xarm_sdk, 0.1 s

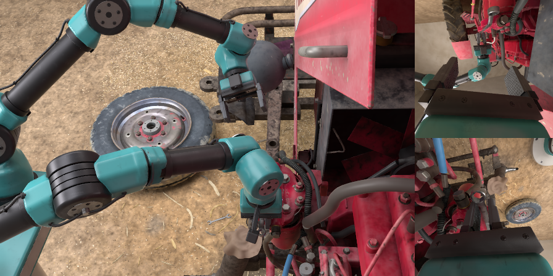R 763 83 912, 1 3 -100, -99 -10 -1, 18. L 689 372 995, 29 -90 -33, 94 20 29, 94. Camera 836 -598 1972, -18 65 -74, 98 17 -9
right.set_servo_cartesian([762.8, 83.1, 912.1, -179.5, 1.7, -84.2])
right.set_gripper_position(164)
left.set_servo_cartesian([688.8, 372.2, 995.4, 138.6, 64.0, 63.6])
left.set_gripper_position(846)

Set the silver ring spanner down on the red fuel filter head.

right.set_servo_cartesian([763.0, 83.1, 912.5, -179.5, 1.7, -84.3])
right.set_gripper_position(244)
left.set_servo_cartesian([688.9, 372.1, 995.3, 138.6, 64.0, 63.6])
